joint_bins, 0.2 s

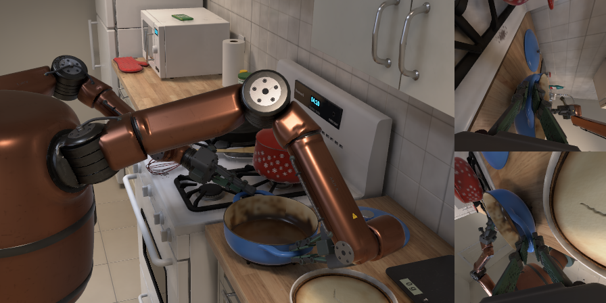R joints 104 73 139 87 57 101 100, 304 -628 1011, 36 72 -59, -44 -43 -79, 13. L joints 100 9 -105 83 117 12 53, 531 -392 1010, 6 -93 -35, -36 -35 87, 12. Torso joints 438. Camera -757 -950 1758, 82 40 -41, 44 -90 1

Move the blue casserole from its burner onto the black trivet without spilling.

126 128 131 127 128 127 129 58 123 128 131 125 121 124 130 58 128
